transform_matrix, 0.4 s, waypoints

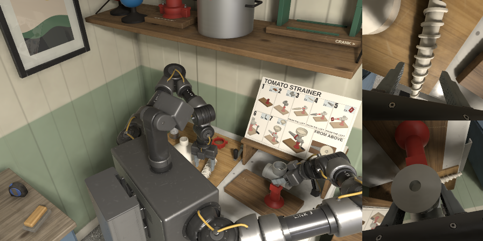R 528 -68 174, -15 70 -70, -98 -20 1, 56. L 381 236 91, 0 0 -100, 54 -84 0, 66. Base. Camera -235 -622 1076, 42 71 -56, 84 -54 -6
right matrix: 0.132 -0.980 -0.152 0.528 -0.689 -0.201 0.696 -0.068 -0.712 0.013 -0.702 0.174; gripper: 0.056
left matrix: 0.841 0.541 0.004 0.381 0.541 -0.841 -0.003 0.236 0.001 0.005 -1.000 0.091; gripper: 0.066
base: 0.000 0.000 0.000

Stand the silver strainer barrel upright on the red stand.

right matrix: 0.133 -0.981 -0.140 0.529 -0.694 -0.193 0.694 -0.068 -0.708 0.005 -0.706 0.170; gripper: 0.046
